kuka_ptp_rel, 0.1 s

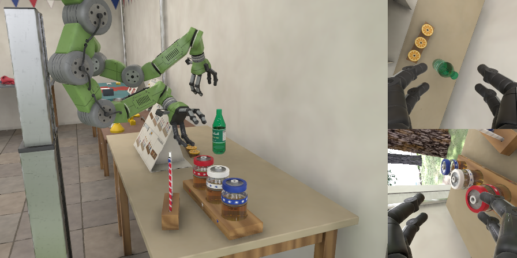R joints -33 -26 42 87 63 140 24, 410 -237 227, 27 -84 -48, -29 40 -87, 88, tips 19 -52 146, 18 52 147, -18 52 147, -18 -52 147. L joints -16 11 49 68 98 145 -31, 604 149 332, 32 30 -90, 86 31 41, 80, tips 18 48 147, 18 -48 147, -18 -48 146, -18 48 147. Torso joints 837. Base. Camera 34 -1336 543, 31 92 -25, 94 -33 -1

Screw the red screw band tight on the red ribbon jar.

R: PTP_REL {A1 -2.79, A2 0.85, A3 -0.57, A4 -4.21, A5 -1.60, A6 0.89, A7 -4.38}
R: GRIP(88.2)
L: PTP_REL {A1 -2.61, A2 2.47, A3 -3.22, A4 -0.89, A5 -1.56, A6 1.00, A7 8.55}
